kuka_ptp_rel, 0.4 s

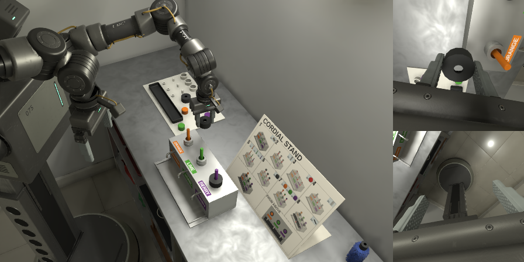R joints 162 17 -125 116 -49 57 -171, 381 -140 511, 0 0 -100, 0 -100 0, 110. L joints 106 32 -118 89 -71 13 90, 574 291 198, 0 0 -100, -84 -55 0, 48. Torso joints 846. Base. Camera 752 -681 1171, -15 68 -72, 98 21 0

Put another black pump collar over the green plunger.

R: PTP_REL {A1 -0.05, A2 -0.02, A3 0.02, A4 0.03, A5 0.03, A6 -0.06, A7 0.06}
L: PTP_REL {A1 1.16, A2 -9.37, A3 0.40, A4 -6.60, A5 -0.60, A6 4.55, A7 19.87}
L: GRIP(34.3)
